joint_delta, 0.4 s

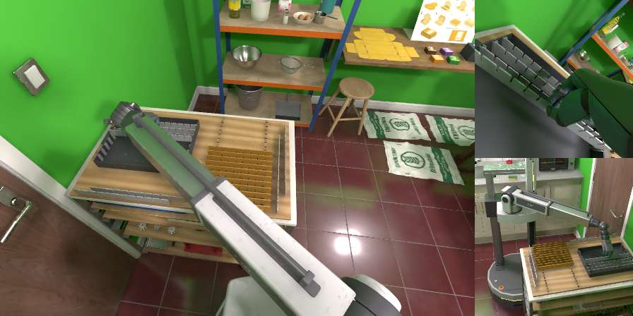R joints -55 87 305 -29 -64 57, 610 671 956, -1 2 -100, 100 10 -1, 0, tips 14 41 121, 23 54 121, 5 53 123, -8 28 64, -17 31 57. Torso joints 698. Base. Head 10 53. Camera 26 187 1669, 59 11 -80, 18 -98 0

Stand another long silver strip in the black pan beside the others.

R499493498493508507500t501513495i499494498m500493497r500500498l501500502 B500500500
